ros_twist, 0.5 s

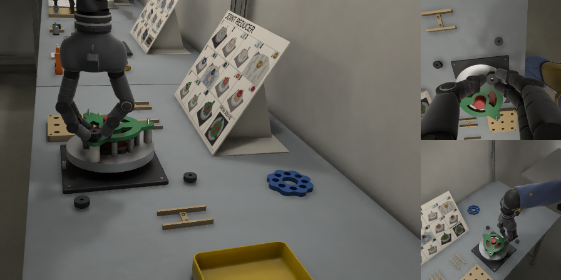R 433 -535 119, 0 1 -100, -89 46 0, 15, tips 0 -20 176, 15 18 178, -15 18 178. Base. Camera 141 -1259 450, 56 72 -41, 81 -58 8

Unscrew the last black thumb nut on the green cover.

twist: {linear: {x: -0.001, y: 0.004, z: -0.001}, angular: {x: -0.01, y: -0.01, z: 1.83}}
gripper: {position: 0.001}
thumb: {thumb_x: 0.000, thumb_y: 0.000, thumb_z: 0.000}
index: {index_x: 0.000, index_y: 0.000, index_z: 0.000}
middle: {middle_x: 0.000, middle_y: 0.000, middle_z: 0.000}
cmd_vel: {linear: {x: 0.000, y: 0.000}, angular: {z: 0.000}}
